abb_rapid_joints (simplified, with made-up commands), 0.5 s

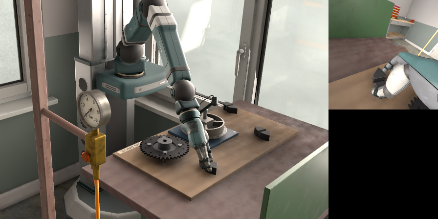R joints 25 42 90 3 39, 699 -266 39, 36 25 -90, 57 -82 0, 33, tips 14 13 124, 15 79 126, 6 44 69. Torso joints 487. Base. Camera 1346 -1220 705, -61 69 -40, 74 68 4
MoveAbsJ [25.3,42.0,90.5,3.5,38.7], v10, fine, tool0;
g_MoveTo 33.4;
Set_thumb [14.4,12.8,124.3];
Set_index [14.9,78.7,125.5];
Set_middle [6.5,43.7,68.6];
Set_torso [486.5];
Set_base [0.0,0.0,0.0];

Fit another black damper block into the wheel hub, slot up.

MoveAbsJ [25.5,38.5,93.4,1.3,44.9], v60, fine, tool0;
g_MoveTo 18.6;
Set_thumb [15.8,16.0,124.2];
Set_index [15.2,75.0,125.3];
Set_middle [6.5,43.7,68.4];
Set_base [0.1,0.0,0.0];
